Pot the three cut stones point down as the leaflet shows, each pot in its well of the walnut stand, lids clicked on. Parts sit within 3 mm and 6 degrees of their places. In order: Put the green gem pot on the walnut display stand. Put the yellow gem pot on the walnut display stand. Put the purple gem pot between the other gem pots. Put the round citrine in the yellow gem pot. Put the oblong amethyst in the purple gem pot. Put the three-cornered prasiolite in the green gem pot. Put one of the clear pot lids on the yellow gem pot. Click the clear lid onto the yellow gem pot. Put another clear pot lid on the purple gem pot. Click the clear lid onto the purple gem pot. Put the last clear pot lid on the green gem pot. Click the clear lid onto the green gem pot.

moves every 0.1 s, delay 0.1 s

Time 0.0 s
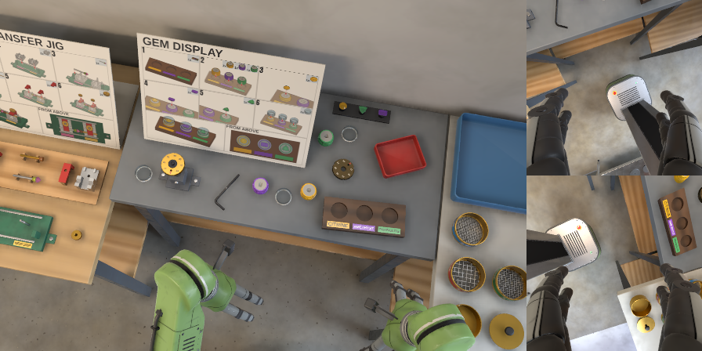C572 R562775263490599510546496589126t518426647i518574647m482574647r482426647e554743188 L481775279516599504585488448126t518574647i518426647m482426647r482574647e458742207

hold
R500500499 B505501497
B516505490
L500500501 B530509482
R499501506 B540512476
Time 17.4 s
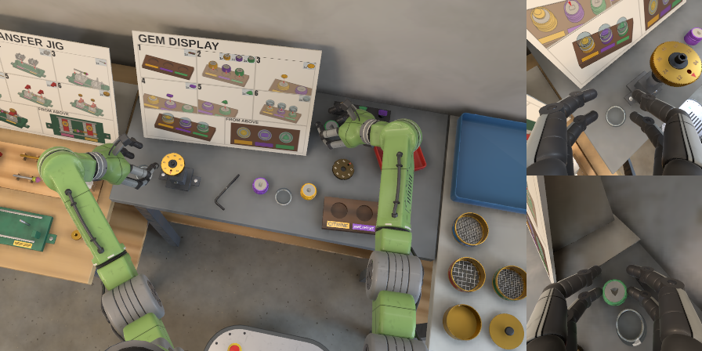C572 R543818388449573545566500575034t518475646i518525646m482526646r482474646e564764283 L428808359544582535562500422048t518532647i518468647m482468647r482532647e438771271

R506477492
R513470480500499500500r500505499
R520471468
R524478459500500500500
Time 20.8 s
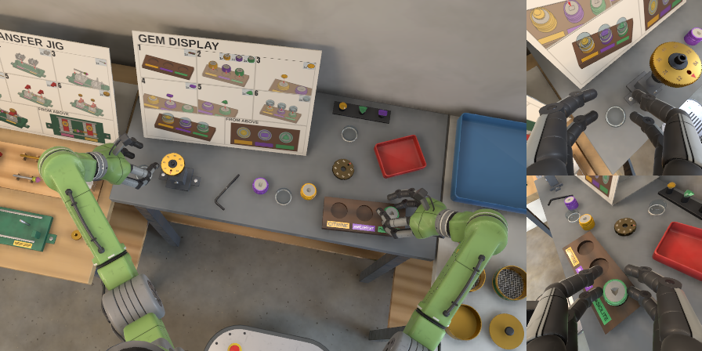C572 R577814330441573536564514576029t518477646i518522646m482527647r482475647e572781243 L428808359544582535562500422048t518532647i518468647m482468647r482532647e438771271

R501501500503500498500
R499501498506500495500
R498501497507500494500
R498501496507500494500
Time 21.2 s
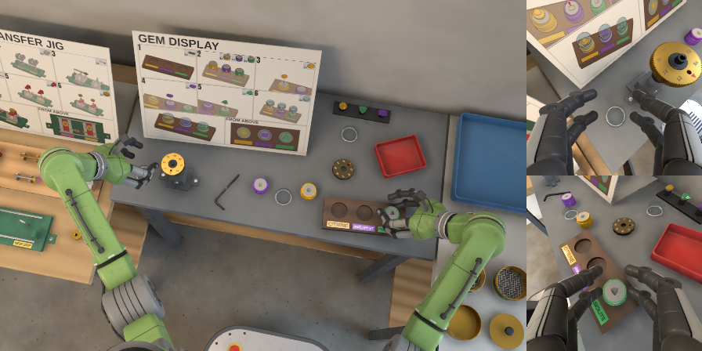C572 R577815330445573540564507576029t518477646i518522646m482526647r482474647e571782242 L428808359544582535562500422048t518532647i518468647m482468647r482532647e438771271

R498500497505500496500t500498500i500502500m500498499r500502499
Rt500494501i500506501m500502500r500498500
Rt500492501i500509501m500505500r500495500
Rr500494500
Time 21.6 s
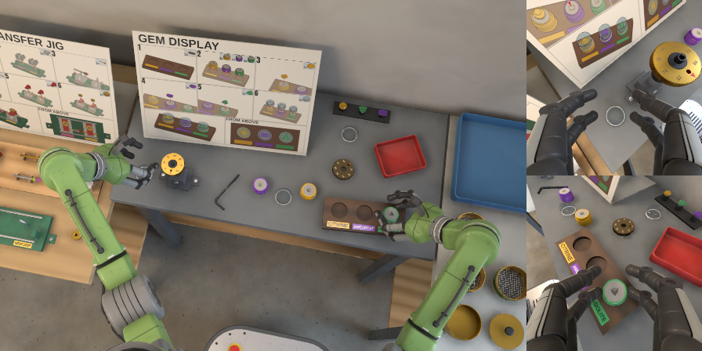C572 R576815330448573544565500576036t518473646i518525646m482528646r482473647e568784238 L428808359544582535562500422048t518532647i518468647m482468647r482532647e438771271

hold
Rr500498500
hold
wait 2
R498490500500501500500
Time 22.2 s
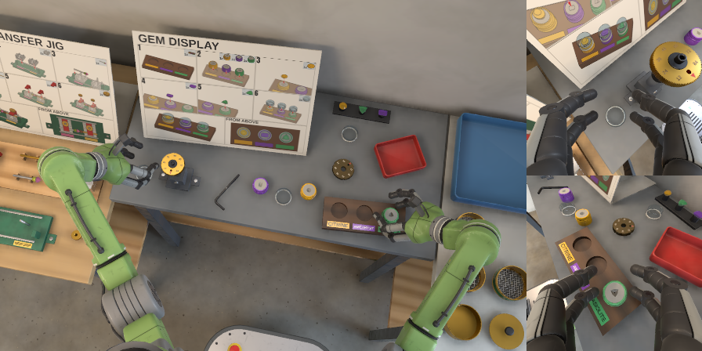C572 R576815330448573544564500576046t518469647i518531647m482531646r482468647e568784238 L428808359544582535562500422048t518532647i518468647m482468647r482532647e438771271

R494480502500502500500i500501500m500501500
R482475505499504499500
R469477509497506497500
R457482513497507497500
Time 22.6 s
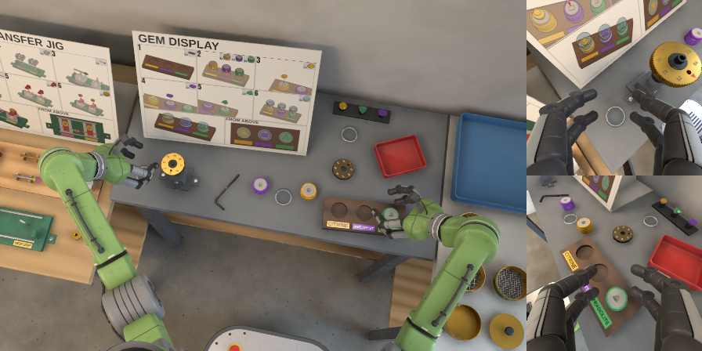C572 R573809331450574545567500574047t518469647i518532647m482532646r482468647e567782238 L428808359544582535562500422048t518532647i518468647m482468647r482532647e438771271

R452487515497507497500
R449492516498507498500e485503505 Le500499501
R449495516498507498500
R450499516497508498500
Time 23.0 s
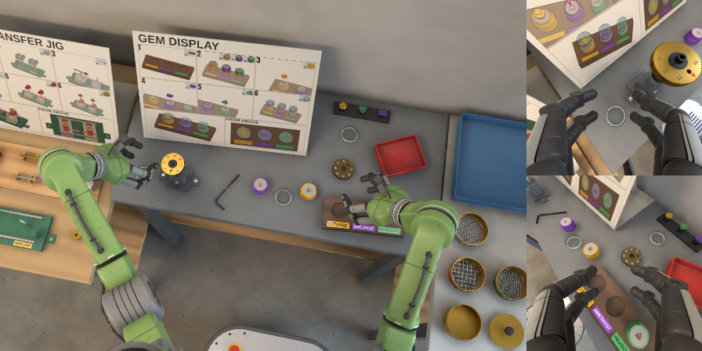C572 R551803339459579546575500566047t518469647i518532647m482532646r482468647e559782240 L428808359544582535563500422048t518532647i518468647m482468647r482532647e438771271

R452502515497507498500
R456510513497507498500
R465515511498506498500
R479518506499504499500
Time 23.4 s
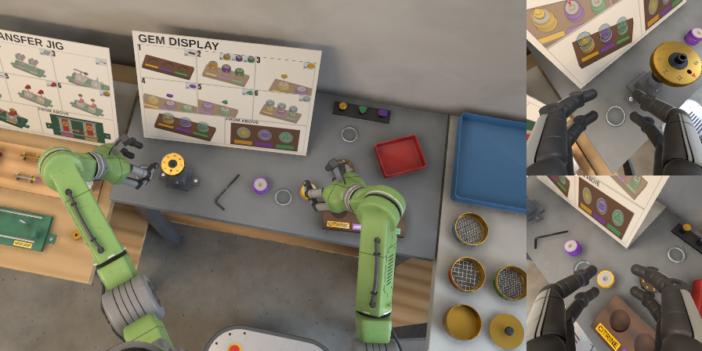C572 R534805345466582546581500559047t518469647i518532647m482532646r482468647e555781244 L428808359544582535562500422048t518532647i518468647m482468647r482532647e438771271

R490517502
R498510500500501500500
hold
hold
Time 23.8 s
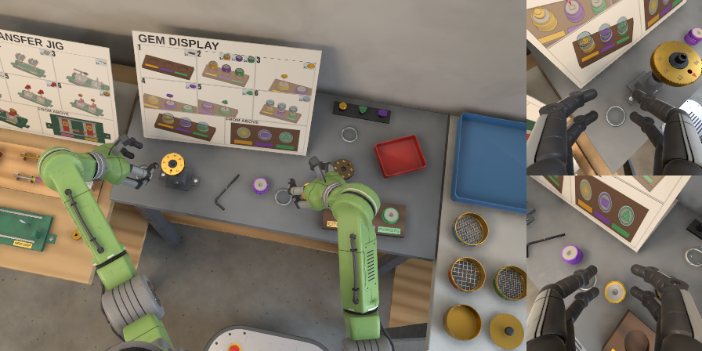C572 R527811347469583546583500555047t518469647i518532647m482532646r482468647e552783244 L428808359544582535562500422048t518532647i518468647m482468647r482532647e438771271

hold
R501506498
R502513498
R502515498
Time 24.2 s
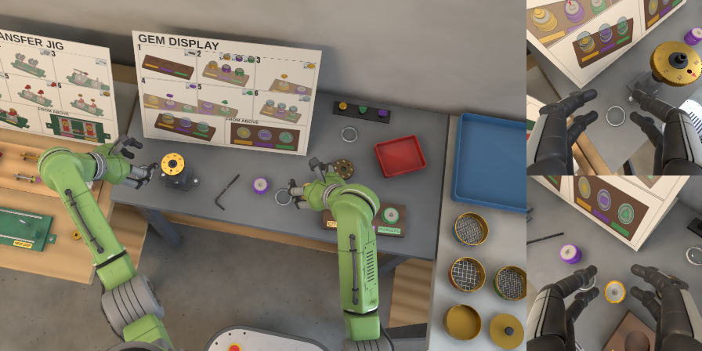C572 R528813347470583546583500555047t518469647i518532647m482532646r482468647e552783244 L428808359544582535562500422048t518532647i518468647m482468647r482532647e438771271

R501512498t500503500i500497500m500497500r500503500
R501509499t500505500i500495500m500495500r500505500
R501506499t500505500i500495500r500505500
R501503499t500505500i500494500m500495500r500505500
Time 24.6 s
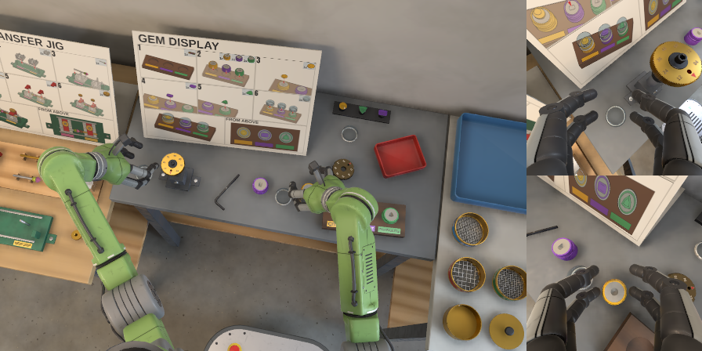C572 R528818347469583546583500555041t518472647i518529647m482529646r482471647e553785243 L428808359544582535562500422048t518532647i518468647m482468647r482532647e438771271

Rt500501500i500498500m500499500r500501500
Rt500503499i500496499m500496499r500504499
hold
R501498499t500503499i500496499m500495499r500506499
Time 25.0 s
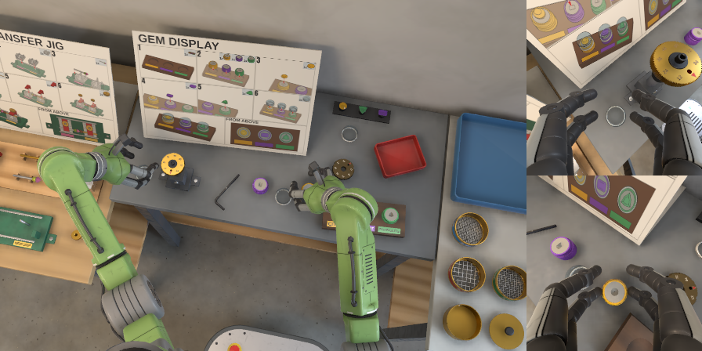C572 R528819347469583546583500555033t518476646i518524646m482527646r482474647e553785243 L428808359544582535562500422048t518532647i518468647m482468647r482532647e438771271

R501490498r500505499
R504480496
R511475490500502500500
R520474485500503500500
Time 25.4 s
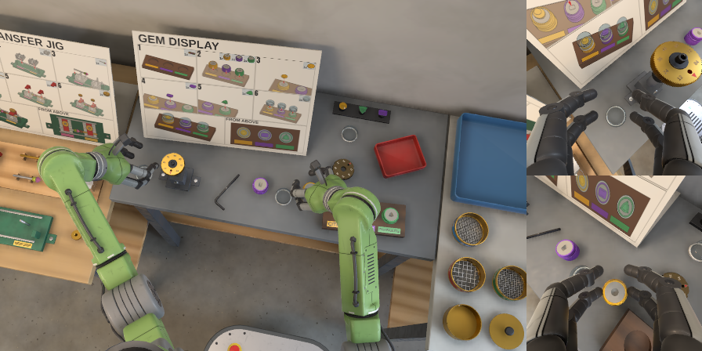C572 R529813346470583547584500555028t518478646i518522646m482527646r482474647e553784243 L428808359544582535562500422048t518532647i518468647m482468647r482532647e438771271

R528479481500504500500
R532486478500504500500
R530496480500504500500
R525504484500503500500
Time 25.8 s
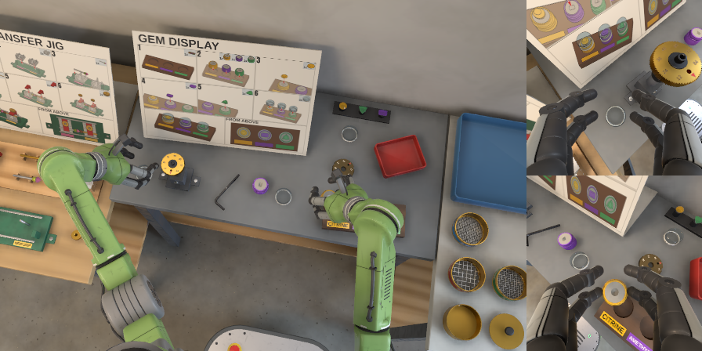C572 R540806338472583549587500550028t518478646i518522646m482527646r482474647e555783237 L428808359544582535562500422048t518532647i518468647m482468647r482532647e438771271

R516510490
R509511494
R504508497
hold
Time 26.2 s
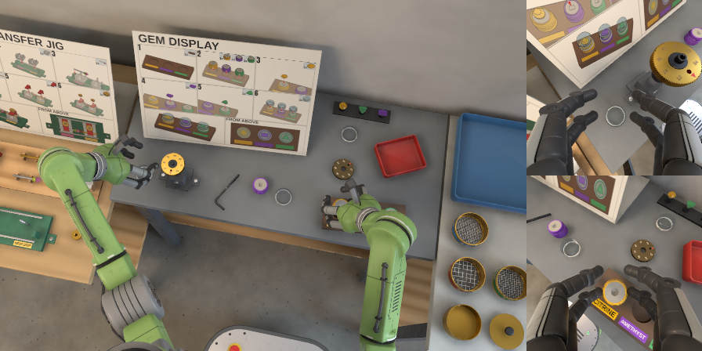C572 R546810334473583549588500548028t518478646i518522646m482527646r482474647e556784231 L428808359544582535562500422048t518532647i518468647m482468647r482532647e438771271

hold
hold
R500503499498500504500
R500507499496500507500
R501509500495500508500
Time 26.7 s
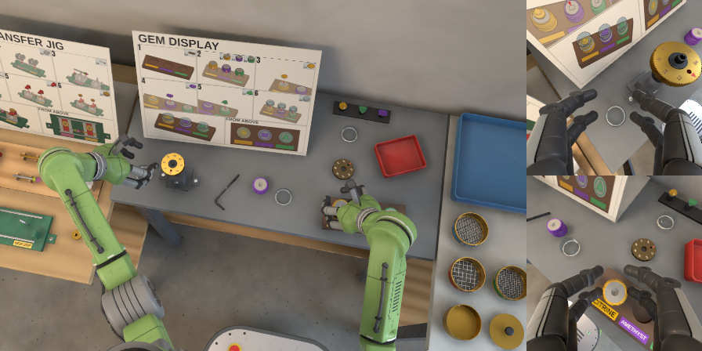C572 R546811334472583548588502548028t518478646i518521646m482527646r482474647e556784231 L428808359544582535562500422048t518532647i518468647m482468647r482532647e438771271

R502508500496500508500
R502505500498500505500
R502503500499500502500
R503501500
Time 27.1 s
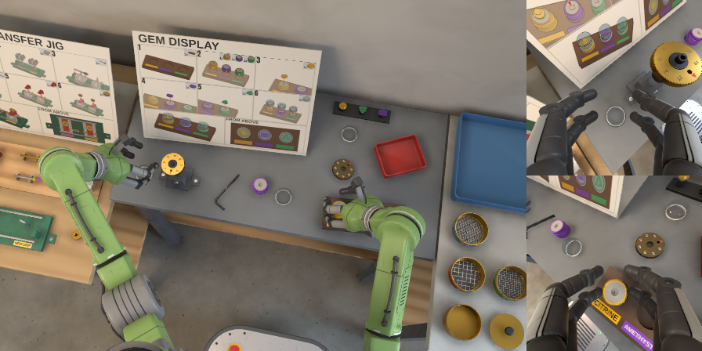C572 R546814334463582544587514548028t518478646i518521646m482527646r482474647e557784234 L428808359544582535562500422048t518532647i518468647m482468647r482532647e438771271

R504500500
R502501500502500496500
R499501499504500493500
R497501497505500492500
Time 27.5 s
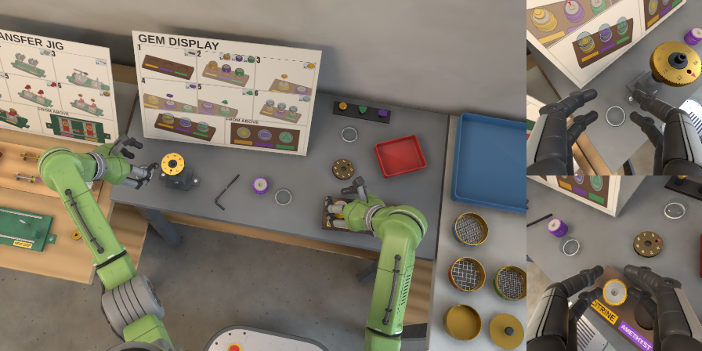C572 R547815335466583545587510548028t518478646i518521646m482526646r482474647e557784233 L428808359544582535562500422048t518532647i518468647m482468647r482532647e438771271

R497501496505500492500
Rt500498500i500502500m500498499r500502499
Rt500494501i500507501m500502500r500498500
Rt500491501i500509501m500505500r500495500
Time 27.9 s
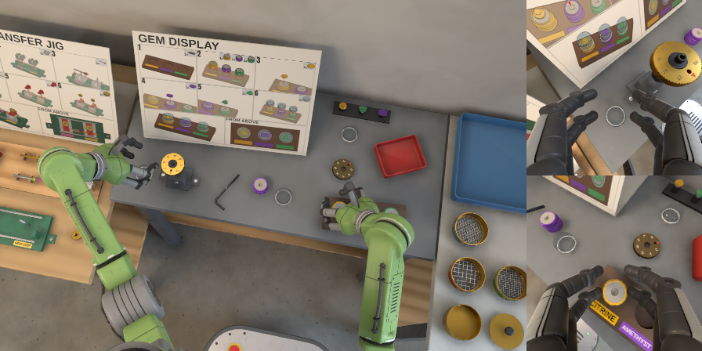C572 R546815334473583549588500548028t518478646i518522646m482527646r482474646e556785230 L428808359544582535562500422048t518532647i518468647m482468647r482532647e438771271

Ri500508500r500495500
Ri500505500
hold
hold
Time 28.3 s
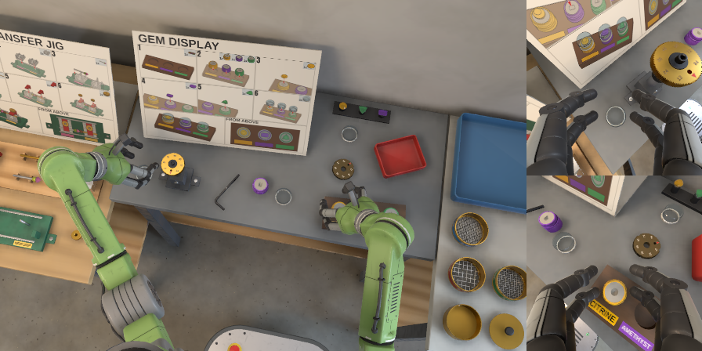C572 R546815334473583549588500548046t518469647i518531646m482531646r482469646e556785230 L428808359544582535562500422048t518532647i518468647m482468647r482532647e438771271

hold
hold
R498490500500499500500
R493480501500498500500t500499500
R482475505501497500500
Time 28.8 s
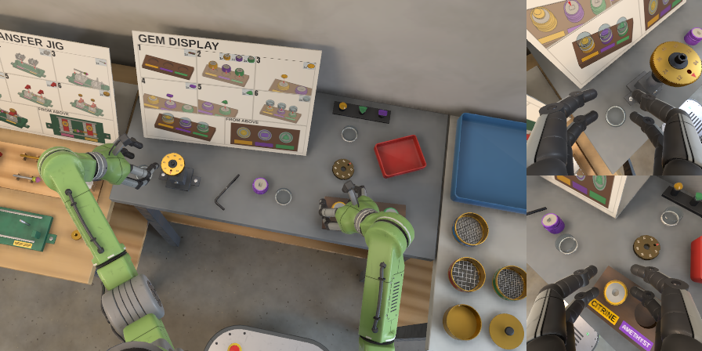C572 R545813335472583549587500549046t518469647i518531646m482531646r482469646e556785231 L428808359544582535562500422048t518532647i518468647m482468647r482532647e438771271

R470478509501495500500
R460483512500494500500
R454487514500493500500
R451492515500493501500
